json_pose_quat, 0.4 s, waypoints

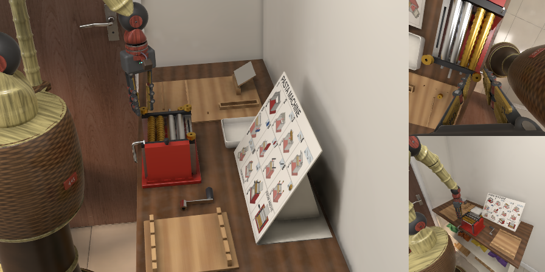R 328 239 159, 0 -1 -100, -62 -78 1, 32. Base. Camera 1177 -1131 1026, -37 77 -52, 91 40 -5
{"arm": {"position": [0.328, 0.239, 0.159], "rotation": [0.006, 0.945, -0.328, 0.003], "gripper": 0.032}, "base": [0.000, 0.000, 0.000]}

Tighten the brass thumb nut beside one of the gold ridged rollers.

{"arm": {"position": [0.327, 0.239, 0.159], "rotation": [0.006, 0.991, 0.130, -0.002]}}
